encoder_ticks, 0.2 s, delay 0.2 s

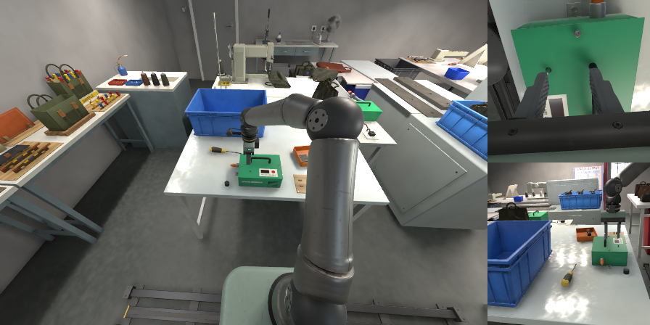R joints 9 38 34 91 -24 59 -56, 580 142 142, 0 0 -100, 100 -2 0, 45. Torso joints 452. Base. Camera 13 152 704, 69 2 -72, 2 -100 0
2151,2477,2440,3085,1776,2716,1408,45,452,0,0,2048

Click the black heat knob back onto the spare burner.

2046,2496,2423,3140,1755,2645,1531,45,452,0,0,2048
